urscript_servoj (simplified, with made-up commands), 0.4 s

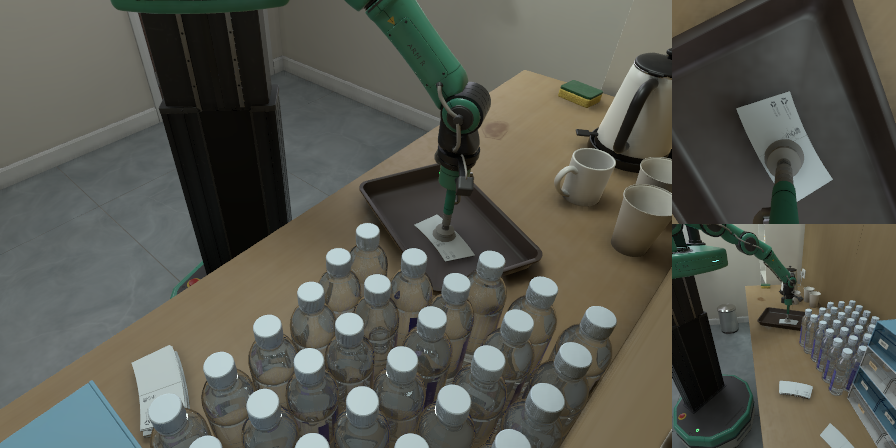R joints -63 93 12 31 0 44 63, 308 486 3, 0 0 -100, 0 -100 0, 0. Torso joints 922. Camera 1003 278 652, -75 0 -66, 2 100 -2
servoj([-1.0987, 1.6225, 0.2181, 0.5347, -0.0024, 0.7645, 1.0999])
rq_move(255)
set_torso([0.922])

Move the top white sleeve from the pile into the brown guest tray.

servoj([-1.0981, 1.6258, 0.2184, 0.5339, -0.0036, 0.7618, 1.1005])
rq_move(0)
